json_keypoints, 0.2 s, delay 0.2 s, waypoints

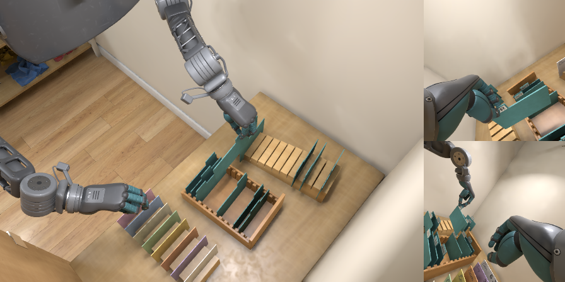R 331 -178 300, 36 35 -87, 61 61 50, 10, tips 15 34 124, 24 59 125, 6 59 126, -10 40 66. L 368 154 277, 6 6 -100, -99 -11 -6, 0, tips 15 -40 124, 24 -53 126, 6 -54 125, -10 -42 56. Base. Camera 693 -222 1063, -40 33 -86, 71 70 -7
{"right": {"points": [288.5, -219.9, 403.9, 322.4, -186.8, 292.6, 340.5, -168.8, 307.5], "thumb": [15.1, 34.2, 124.4], "index": [23.7, 58.7, 125.2], "middle": [5.9, 58.8, 125.6], "ring": [-10.1, 40.2, 66.3]}, "left": {"points": [361.6, 146.8, 396.4, 358.3, 153.3, 276.2, 378.2, 155.5, 277.4], "thumb": [14.7, -40.2, 123.9], "index": [24.0, -53.0, 125.5], "middle": [5.8, -53.8, 124.5], "ring": [-9.9, -42.2, 56.3]}, "base": [0.0, 0.0, 0.000]}

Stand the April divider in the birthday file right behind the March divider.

{"right": {"points": [289.6, -220.2, 403.9, 322.7, -186.3, 292.6, 340.6, -168.3, 307.3], "thumb": [15.1, 34.7, 124.0], "index": [23.7, 59.2, 124.9], "middle": [5.9, 59.2, 125.6], "ring": [-10.2, 39.9, 66.6]}, "left": {"points": [348.9, 86.7, 376.4, 345.3, 93.2, 256.2, 365.2, 95.3, 257.4], "thumb": [16.0, -51.0, 120.1], "index": [22.5, -47.8, 123.4], "middle": [5.5, -50.4, 123.1], "ring": [-9.9, -41.5, 56.8]}, "base": [-0.2, 0.0, 0.000]}
